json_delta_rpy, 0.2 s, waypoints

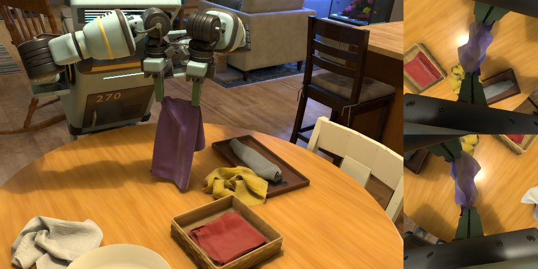R 489 -19 276, 4 4 -100, 75 -66 1, 2. L 556 61 277, -3 -5 -100, -74 67 -1, 2. Base. Camera 1450 -469 717, -75 47 -47, 51 86 5

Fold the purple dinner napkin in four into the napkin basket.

{"right": {"position": {"x": 16.6, "y": -8.5, "z": 14.8}, "rotation": {"roll": -1.1, "pitch": -2.1, "yaw": 7.5}, "grip": 0.03}, "left": {"position": {"x": 6.6, "y": -1.6, "z": 14.4}, "rotation": {"roll": -0.8, "pitch": -1.6, "yaw": 7.5}, "grip": 0.03}, "base": {"forward": 0.0, "left": -0.1, "turn_left": 0.0}}
